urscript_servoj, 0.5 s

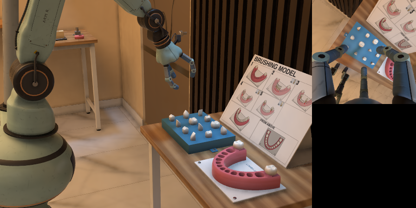R joints -4 6 120 0 19 87, 491 35 226, 45 4 -89, 12 -99 2, 75, tips 0 -52 147, 37 21 147, -37 21 147. Torso joints 281. Base. Camera -80 -1207 658, 33 87 -36, 93 -36 -2
servoj([-0.0663, 0.1083, 2.0951, 0.0010, 0.3345, 1.5135])
rq_move(120)
set_thumb([0.000, -0.052, 0.147])
set_index([0.037, 0.021, 0.147])
set_middle([-0.037, 0.021, 0.147])
set_torso([0.281])
set_base([0.000, 0.000, 0.0000])

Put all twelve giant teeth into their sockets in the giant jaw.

servoj([-0.0668, 0.3751, 1.8815, -0.0111, 0.6381, 1.4952])
rq_move(182)
set_thumb([0.000, -0.030, 0.147])
set_index([0.023, 0.013, 0.147])
set_middle([-0.023, 0.013, 0.147])
